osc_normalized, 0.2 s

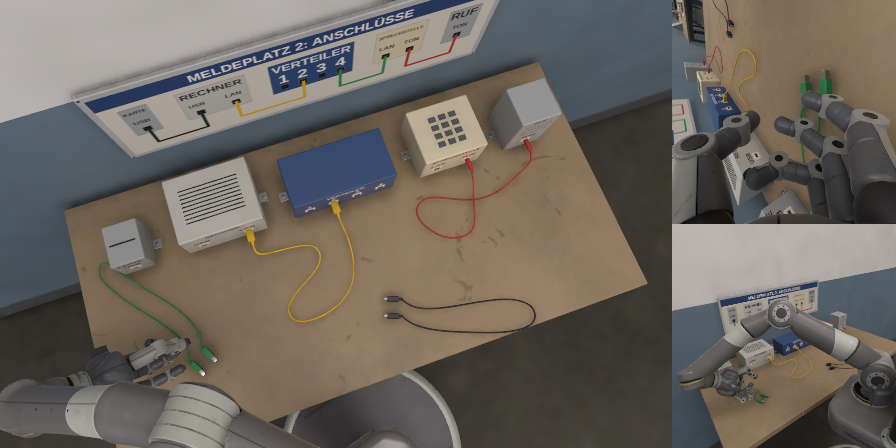R 529 212 913, -12 -78 -61, -4 62 -78, 17, tips 0 -42 176, 30 29 178, 0 -2 169, -30 -25 119. Base. Camera 346 -74 2025, 20 -14 -97, -56 -83 1

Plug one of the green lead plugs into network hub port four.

[-0.013, 0.044, -0.036, 0.109, 0.129, 0.021, 0.77, 0.000, 0.000, 0.000, 0.000, 0.000, 0.000, 0.000, 0.000, 0.000, 0.000, 0.000, 0.000, 0.000, 0.000, 0.000]
